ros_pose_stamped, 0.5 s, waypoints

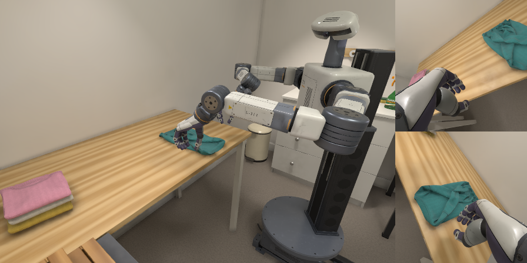R 487 -20 892, 0 4 -100, 100 -4 0, 19, tips 15 32 123, 21 66 125, 4 66 125, -13 68 122, -28 70 110. L 627 329 934, -2 -3 -100, -88 47 1, 25, tips 15 -27 124, 21 -67 126, 4 -67 126, -12 -68 122, -28 -70 109. Base. Camera 557 1024 1315, 6 -90 -42, -100 -7 1
right_pose: {position: {x: 0.4869, y: -0.0196, z: 0.8920}, orientation: {x: -0.722, y: -0.691, z: -0.014, w: 0.014}}
right_gripper: {position: 0.0192}
right_thumb: {thumb_x: 0.0154, thumb_y: 0.0320, thumb_z: 0.1233}
right_index: {index_x: 0.0209, index_y: 0.0659, index_z: 0.1249}
right_middle: {middle_x: 0.0039, middle_y: 0.0665, middle_z: 0.1253}
right_ring: {ring_x: -0.0128, ring_y: 0.0678, ring_z: 0.1216}
right_little: {little_x: -0.0276, little_y: 0.0698, little_z: 0.1095}
left_pose: {position: {x: 0.6272, y: 0.3289, z: 0.9339}, orientation: {x: 0.514, y: -0.858, z: 0.006, w: 0.017}}
left_gripper: {position: 0.0253}
left_thumb: {thumb_x: 0.0146, thumb_y: -0.0269, thumb_z: 0.1245}
left_index: {index_x: 0.0208, index_y: -0.0672, index_z: 0.1256}
left_middle: {middle_x: 0.0039, middle_y: -0.0672, middle_z: 0.1256}
left_ring: {ring_x: -0.0123, ring_y: -0.0679, ring_z: 0.1216}
left_little: {little_x: -0.0276, little_y: -0.0698, little_z: 0.1092}
base: {forward: 0.0000, left: 0.0000, turn_left: 0.000}

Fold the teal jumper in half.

right_pose: {position: {x: 0.4904, y: 0.0342, z: 0.8432}, orientation: {x: -0.760, y: -0.648, z: -0.035, w: 0.034}}
right_gripper: {position: 0.0260}
right_thumb: {thumb_x: 0.0154, thumb_y: 0.0262, thumb_z: 0.1248}
right_index: {index_x: 0.0209, index_y: 0.0668, index_z: 0.1256}
right_middle: {middle_x: 0.0039, middle_y: 0.0676, middle_z: 0.1259}
right_ring: {ring_x: -0.0128, ring_y: 0.0677, ring_z: 0.1217}
right_little: {little_x: -0.0275, little_y: 0.0696, little_z: 0.1095}
left_pose: {position: {x: 0.5713, y: 0.1586, z: 0.8479}, orientation: {x: 0.238, y: -0.970, z: 0.012, w: 0.047}}
left_gripper: {position: 0.0261}
left_thumb: {thumb_x: 0.0148, thumb_y: -0.0258, thumb_z: 0.1251}
left_index: {index_x: 0.0208, index_y: -0.0675, index_z: 0.1257}
left_middle: {middle_x: 0.0039, middle_y: -0.0671, middle_z: 0.1256}
left_ring: {ring_x: -0.0123, ring_y: -0.0678, ring_z: 0.1216}
left_little: {little_x: -0.0276, little_y: -0.0696, little_z: 0.1091}
